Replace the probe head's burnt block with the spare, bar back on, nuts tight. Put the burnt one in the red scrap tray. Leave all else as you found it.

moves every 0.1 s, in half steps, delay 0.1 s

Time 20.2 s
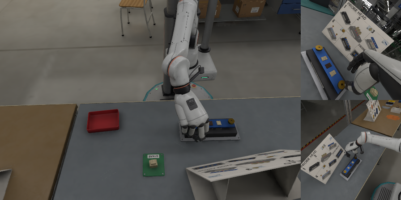C549 R539693377500600501544501410040t520536677i533597678m509597678r486557594l469555584e543596499

R528498537t503498500
R504498547t501496501
R484498546t499494501
R465498531t497495501
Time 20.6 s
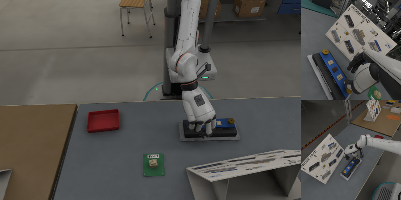C549 R546693382500600500544500410036t524540676i533597678m509597678r486557594l469555584e545594505

R457500518t497496501
R466500514t496498501
R483498515t498501500
R496498512
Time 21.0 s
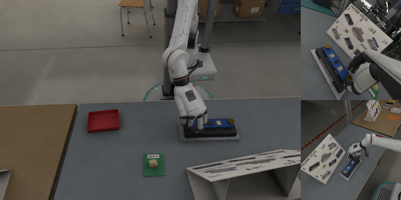C549 R538693387500600500544500410042t522534677i533597678m509597678r486557594l469555584e544593508

Rt500502499
hold
hold
Rt500502500i500499500m500497500
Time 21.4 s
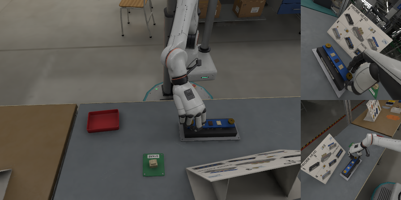C549 R538693389500600500544500410040t521536676i533597678m509597678r486557594l469555584e544592509

Rt500504500i500497500m500495500
Rm500495500
Rt500504500i500497500m500495500
Rt500503500i500497500m500495500
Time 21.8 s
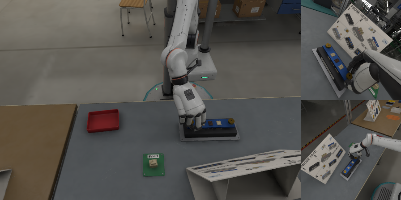C549 R538693389500600500544500410033t521539676i533594678m509592678r486557594l469555584e544593509

Rt500503500i500497500m500495500
Rt500503500i500497500m500495500
Rt500503500i500497500m500495500
Rt500504500i500497500m500499499
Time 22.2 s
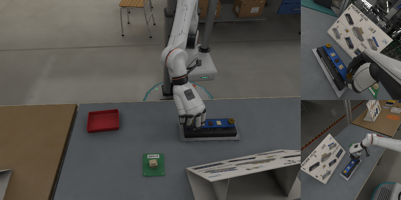C549 R538693389500600500544500410024t522543676i533590678m509586678r486557594l469555584e544593509

Rt500499500i500497500m500500499
Ri500497500
Ri500496500
hold
